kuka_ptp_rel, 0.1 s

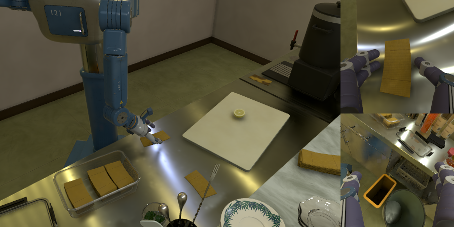R joints 111 37 67 49 -68 -68, 624 -322 165, 29 81 -52, 94 -12 33, 126, tips 0 -75 146, 12 74 147, -12 74 147. L joints 107 6 96 -48 -51 -109, 388 380 28, -46 51 -73, 82 56 -12, 62, tips 0 40 146, 12 -39 147, -12 -39 147. Torso joints 838. Camera 1290 490 816, -80 -5 -60, -9 100 4

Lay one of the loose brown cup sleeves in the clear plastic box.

L: PTP_REL {A1 -0.35, A2 -0.01, A3 -0.33, A4 0.01, A5 0.04, A6 -0.01}
L: GRIP(62.3)
